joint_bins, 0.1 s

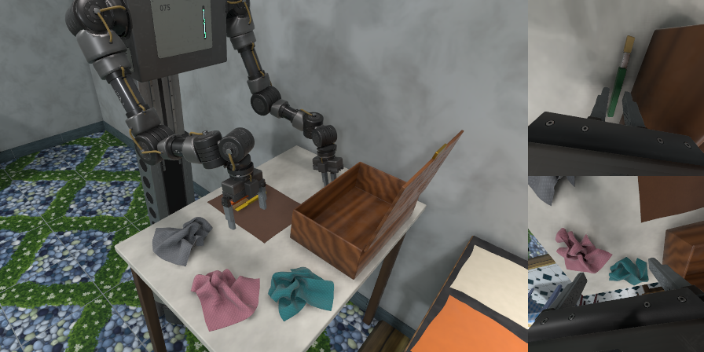R joints 25 -5 -8 88 -14 -102 23, 589 -159 194, 21 0 -98, 0 100 0, 110. L joints 16 9 3 72 -26 -68 -66, 567 320 35, 30 0 -95, 95 3 30, 25. Torso joints 946. Base. Camera 1098 -664 822, -55 61 -57, 72 69 4

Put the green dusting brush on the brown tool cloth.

128 128 128 128 128 128 128 255 128 128 127 126 129 129 128 58 128 128 128 128
